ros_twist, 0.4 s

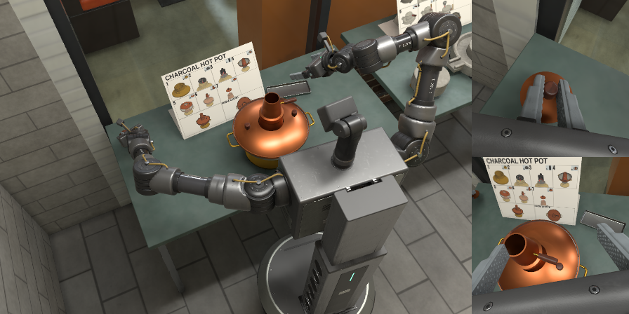R 450 -41 459, 65 37 -66, 50 -87 0, 110. L 702 648 66, 75 29 -60, 36 -93 0, 16. Base. Camera -587 492 1623, 54 -14 -83, -31 -95 -4

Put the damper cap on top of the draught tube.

right_twist: {linear: {x: 0.000, y: 0.000, z: 0.000}, angular: {x: 0.00, y: 0.00, z: 0.00}}
right_gripper: {position: 0.110}
left_twist: {linear: {x: -0.001, y: 0.001, z: 0.026}, angular: {x: 0.00, y: 0.00, z: 0.00}}
left_gripper: {position: 0.000}
cmd_vel: {linear: {x: 0.000, y: 0.000}, angular: {z: 0.000}}
